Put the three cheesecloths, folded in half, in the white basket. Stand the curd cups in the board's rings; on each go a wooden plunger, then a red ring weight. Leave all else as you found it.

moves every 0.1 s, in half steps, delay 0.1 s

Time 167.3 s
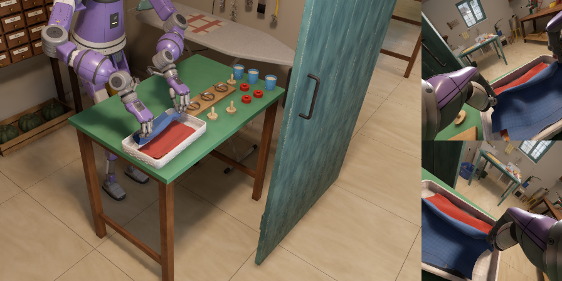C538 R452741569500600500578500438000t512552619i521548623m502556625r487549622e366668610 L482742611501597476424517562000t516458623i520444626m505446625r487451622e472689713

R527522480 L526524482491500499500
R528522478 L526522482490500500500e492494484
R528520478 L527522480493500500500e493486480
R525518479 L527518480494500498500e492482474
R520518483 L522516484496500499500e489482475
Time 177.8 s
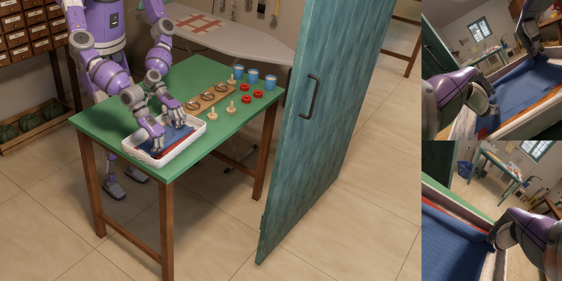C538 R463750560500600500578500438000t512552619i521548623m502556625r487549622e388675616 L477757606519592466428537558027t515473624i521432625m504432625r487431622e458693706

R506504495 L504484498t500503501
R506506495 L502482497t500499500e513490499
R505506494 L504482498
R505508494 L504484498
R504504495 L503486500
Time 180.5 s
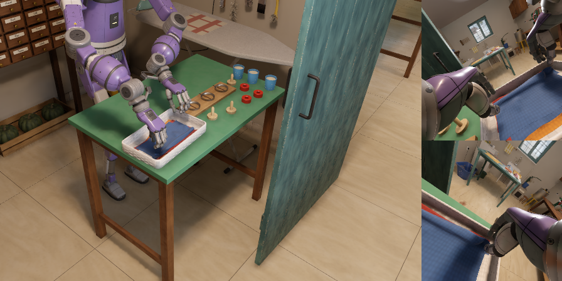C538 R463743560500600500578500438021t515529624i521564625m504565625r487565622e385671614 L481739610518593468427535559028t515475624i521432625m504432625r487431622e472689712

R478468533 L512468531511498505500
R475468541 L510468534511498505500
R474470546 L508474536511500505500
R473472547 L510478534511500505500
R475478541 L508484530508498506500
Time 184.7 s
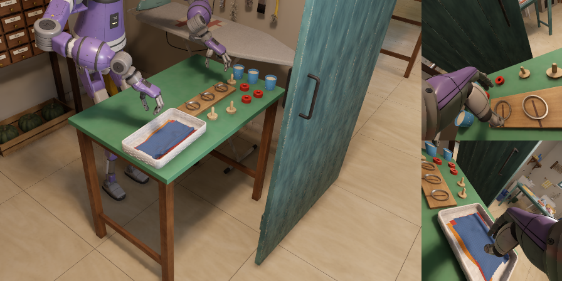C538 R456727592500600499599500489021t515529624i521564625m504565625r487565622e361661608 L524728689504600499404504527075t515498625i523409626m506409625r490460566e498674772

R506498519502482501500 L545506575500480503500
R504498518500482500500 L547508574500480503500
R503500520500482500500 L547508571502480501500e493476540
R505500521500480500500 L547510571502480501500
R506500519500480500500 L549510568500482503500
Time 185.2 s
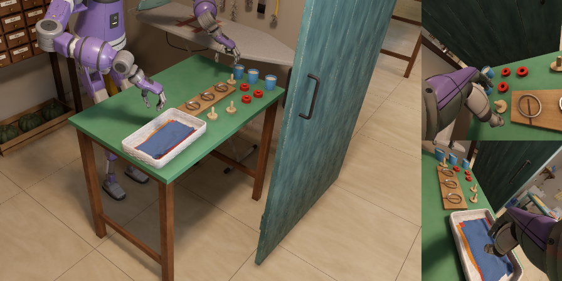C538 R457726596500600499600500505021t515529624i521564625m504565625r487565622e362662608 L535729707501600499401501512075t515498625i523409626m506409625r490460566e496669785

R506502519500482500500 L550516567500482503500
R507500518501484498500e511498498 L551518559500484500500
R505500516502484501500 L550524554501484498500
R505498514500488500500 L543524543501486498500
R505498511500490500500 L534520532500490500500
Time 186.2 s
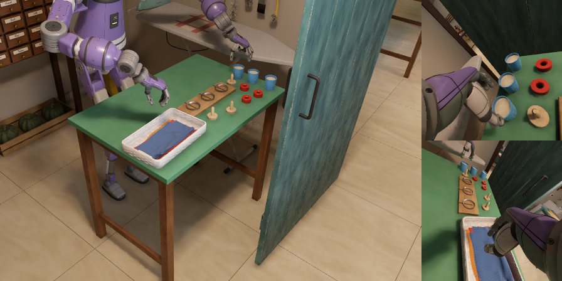C538 R459727604500600500596500528021t515529624i521564625m504565625r487565622e366662608 L555737731500600500401500489075t515498625i523409626m506409625r490460566e494667791

L499504502
L497510500t500495500i500502500m500503500r500500499
L497516500t500500499i500501500m500501500r500500499
L496522499t500497500i500502500m500502500
L497526500t500501500i501500500m500499500r500500501
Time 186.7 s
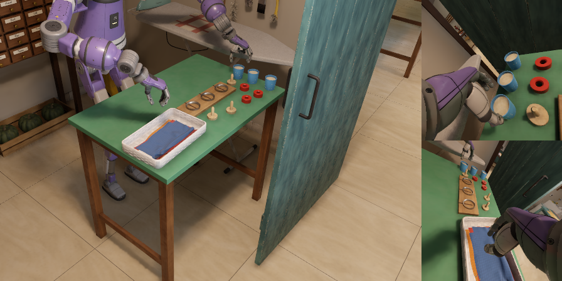C538 R459726604500600500596500528021t515529624i521564625m504565625r487565622e366662608 L555739731500600500401500489071t515496625i523410626m506410625r490460566e494668791

L498526499r500500501
L500526500
L500528500
L500528500i499500500
L500524500e502504494
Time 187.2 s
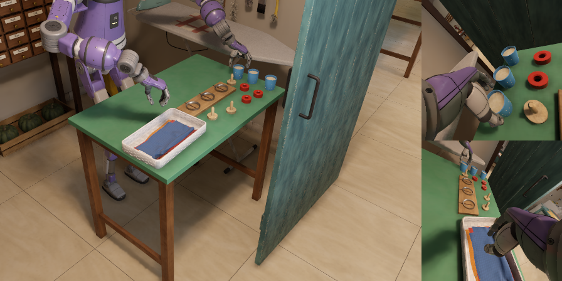C538 R459726604500600500596500528021t515529624i521564625m504565625r487565622e366662608 L554747731500600500401500489072t515497625i524410626m506409625r490460566e493671789

L499520502
L500514500
L500510500
hold
hold
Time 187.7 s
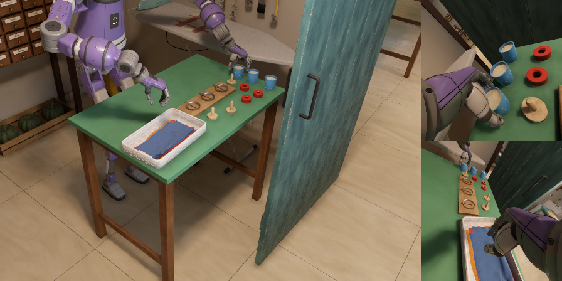C538 R459726604500600499596500528021t515529624i521564625m504565625r487565622e366662608 L554751731500600500401500489072t515497625i523410626m506409625r490460566e493673788

hold
Lt500496500i500504500m500505500
hold
Lt500496500i500504500m500505500
Lt500496500i500504500m500505500
Lt500496500i500504500m500505500
Lt500496500i500504500m500505500
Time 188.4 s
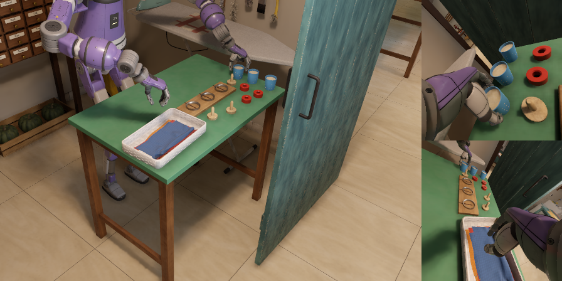C538 R459726604500600500596500528021t515529624i521564625m504565625r487565622e366662608 L554751731500600500401500489063t515493625i523414626m506415625r490460566e493673788

Lt500496500i500505500m500505500
Lt500496500i500505500m500505500
Lt500496500i500505500m500501500
Lt500499500i500501500m500501500
Lt500494499i500502499m500503499r500500498
Lt501490499i500504499m500505499r500500497
hold
Lt500489499i500506500m500506499r500500497
Lr500500497
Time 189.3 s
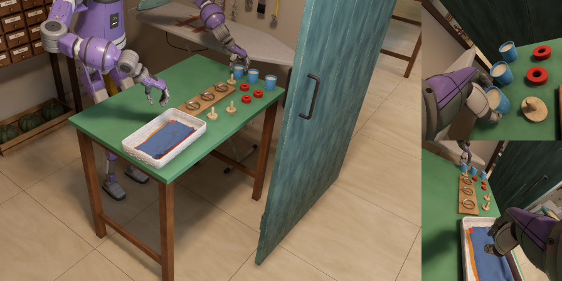C538 R459726604500600500596500528021t515529624i521564625m504565625r487565622e366662608 L554751731500600500401500489051t515487624i524421625m506421625r490460564e493673788

Lm500506499
Lr500500497
hold
Lt501489499r500499497
L500492500
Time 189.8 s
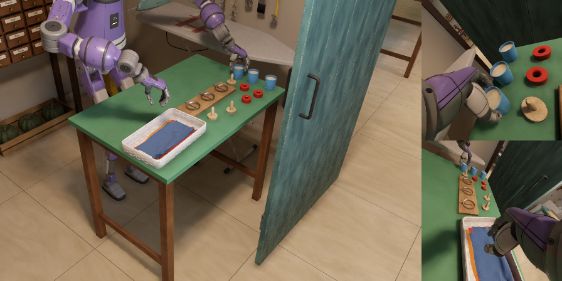C538 R459726604500600500596500528021t515529624i521564625m504565625r487565622e366662608 L554751731500600500401500489051t515487624i524421625m506422625r490460559e493673788

L500478500
L501460498498502499500r500499498
L500444500
L497434498499504502500
L491428486499506502500
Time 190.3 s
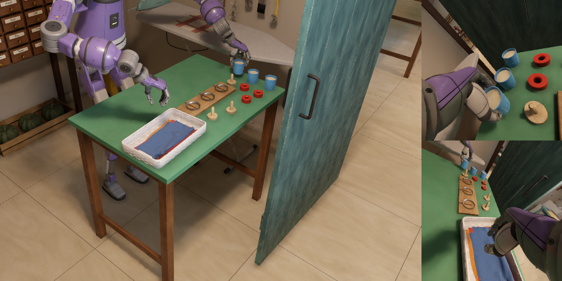C538 R459726604500600500596500528021t515529624i521564625m504565625r487565622e366662608 L554744731501600500401501490051t515487624i524421625m506422625r490458556e494670790

L484438474500508500500
L482462467502510501500
L477482461502514501500
L471494454500516500500
L469496450500516500500e506502482
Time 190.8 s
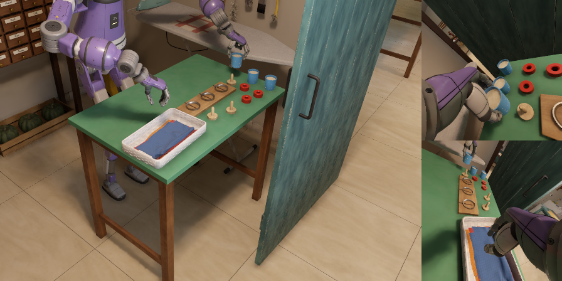C538 R459726604500600500596500528021t515529624i521564625m504565625r487565622e366662608 L550731724500600500400500498051t515487624i524421626m506422625r490458556e494666791

L465498447500516500500
L461496442500516500500
L458502442499514502500
L460496439499514502500
L459498438500516500500
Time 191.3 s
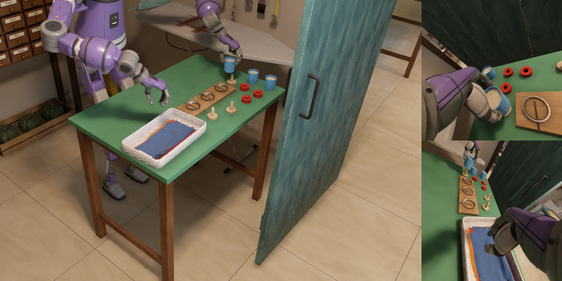C538 R459726604500600500596500528021t515529624i521564625m504565625r487565622e366662608 L539730708500600499401500514051t515487624i524421626m506422625r490458556e496669785

L459498438500516500500
L459498440500516500500e509510464
L458498442500516500500e507508463
L460500443500514500500e504512464
L461498444498514499500e504514461
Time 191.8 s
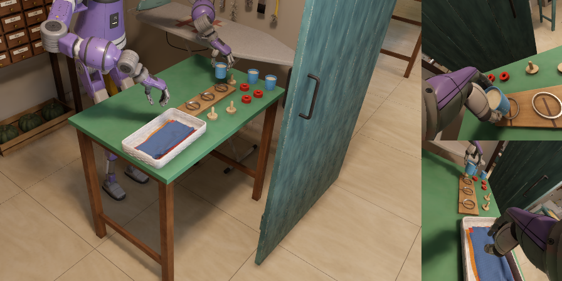C538 R459726604500600499596500528021t515529624i521564625m504565625r487565622e366662608 L528730692500600500404500528051t515487624i524421626m506422625r490458556e498672775

L460502446500514500500e502514460
L458502442500514500500e502514457
L458500442500514500500e499512454
L460504446500514500500e497514456
L460502443497514500500e496512455
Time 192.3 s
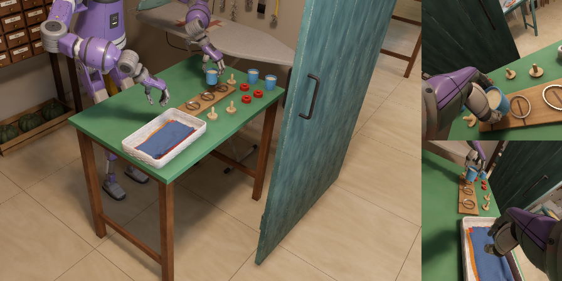C538 R459726604500600500596500528021t515529624i521564625m504565625r487565622e366662608 L517731677500600500409500540051t515487624i524421626m506422625r490458556e498676764

L459506445500514500500e496512455
L460502446500514500500e494510454
L462506447500514500500e493510455
L462506450500514500500e491508459
L464508454500514500500e490508460
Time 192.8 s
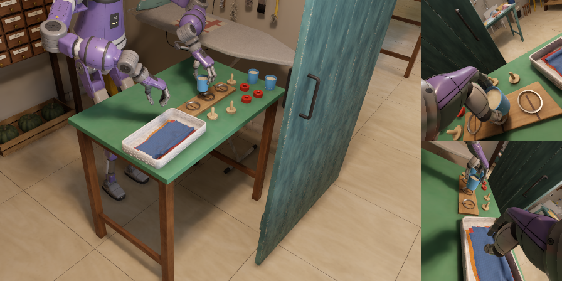C538 R459726604500600500596500528021t515529624i521564625m504565625r487565622e366662608 L507732663500600500414500551051t515487624i524421626m506422625r490458556e496679752

L467512454497514500500e488510462
L469522458500512500500e487514463
L474532464500510500500e485516467
L480534470500508500500e484516474
L484530478497506500500e487512481
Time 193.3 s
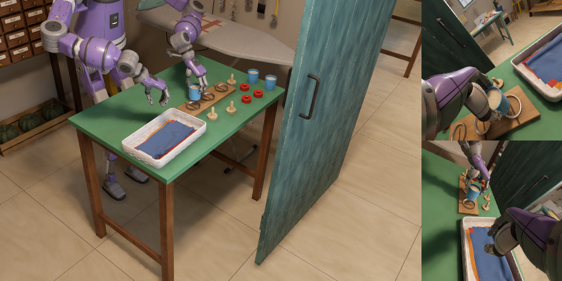C538 R459727604500600500596500528021t515529624i521564625m504565625r487565622e366662608 L498737652500600500420500560051t515487624i524421626m506422625r490458556e493682741

L489520487
L496508495500502500500
hold
hold
Lt502489499i498506499r500499500
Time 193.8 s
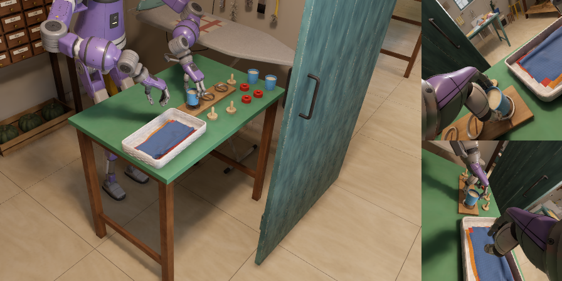C538 R459726604500600500596500528021t515529624i521564625m504565625r487565622e366662608 L496742649500600500422500563051t515487624i524421626m506422625r490458556e491684739

L500500500
L501502498
L501506498500498500500
L501508498
L500510500
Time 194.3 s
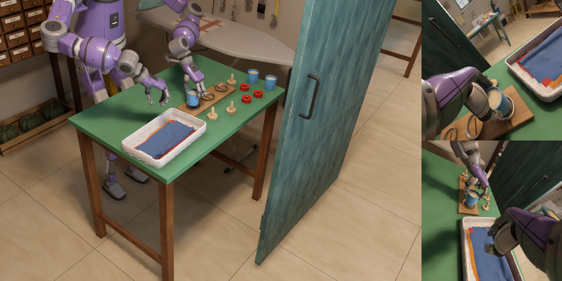C538 R459726604500600500596500528021t515529624i521564625m504565625r487565622e366662608 L496743648500600500422500562051t517487624i523421625m506422625r490457556e491684738

L498510499t499489499i500505500
L498512499
L500512500
L500510500
L500508500
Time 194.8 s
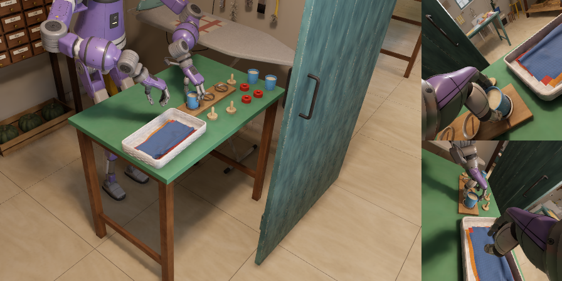C538 R459726604500600500596500528021t515529624i521564625m504565625r487565622e366662608 L496746648500600500422500562051t516487624i523421626m506422625r490457556e490686738

L500508500
L500506500
hold
L500502500
hold
L500500500
hold
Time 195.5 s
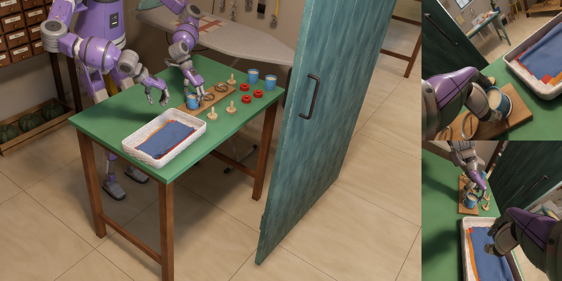C538 R459726604500600500596500528021t515529624i521564625m504565625r487565622e366662608 L496747648500600500422500562051t515487624i523421626m506422625r490457556e489687738

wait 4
Lt500490499
Lt500495500i500502500m500502500
Lt500501500i500499500m500499500
hold
Lt500501500i500498500m500498500
Lt500502500i500498500m500498500
Lt500503500i500496500m500496500
Lt500508500i500491500m500490500r500502504
Li500491500r500501505
Lm500493500r500501505
Lr500501506
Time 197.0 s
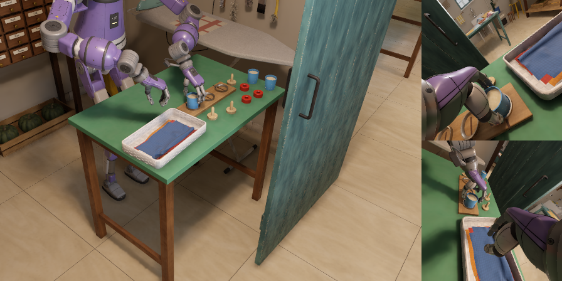C538 R459726604500600500596500528021t515529624i521564625m504565625r487565622e366662608 L496748648500600500422500562069t515496624i523412626m506412626r490459559e489687738

hold
Lr500501504
hold
Lt500499500
hold
L500488500
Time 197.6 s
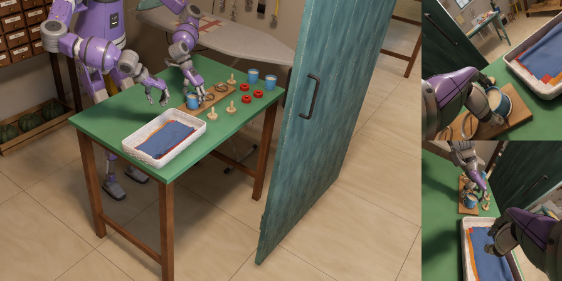C538 R459726604500600500596500528021t515529624i521564625m504565625r487565622e366662608 L496747648500600500422500562074t515498624i523409626m506409626r490460566e489687738

L500470500
L502454501
L504448505500498500500
L517452517500496500500
L538460533500494500500
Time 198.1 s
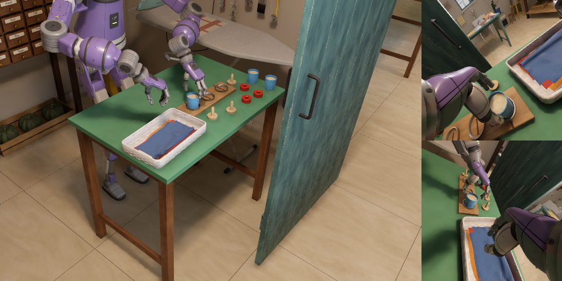C538 R459726604500600500596500528021t515529624i521564625m504565625r487565622e366662608 L497739649500600499421501562073t515497624i523409626m506409626r490460566e491684739

L551472545502494501500e524476542
L551486549502492501500e520478544
L551494549500490500500
L552496548500490500500
L549500548500492500500
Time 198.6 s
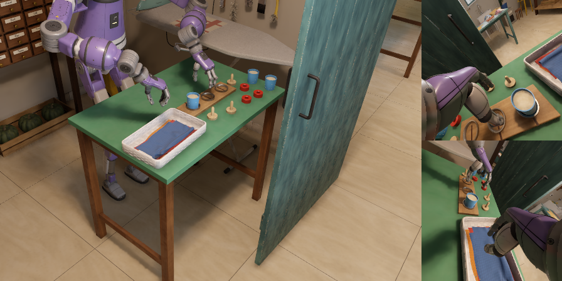C538 R459726604500600500596500528021t515529624i521564625m504565625r487565622e366662608 L509732660500600500417500556073t515497624i523409626m506409626r490460566e496679749

L549500548500492500500
L549502548500490500500
L551502549501490498500
L551500549500490500500e506482539
L551500549500490500500
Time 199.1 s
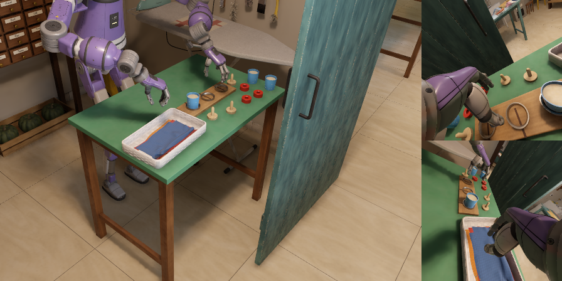C538 R459726604500600500596500528021t515529624i521564625m504565625r487565622e366662608 L522733673500600500413500549073t515497624i523409626m506409626r490460566e498677761

L552500551500490500500
L551502552500490500500
L551498549500490500500
L551500549500492500500
L549500548500492500500
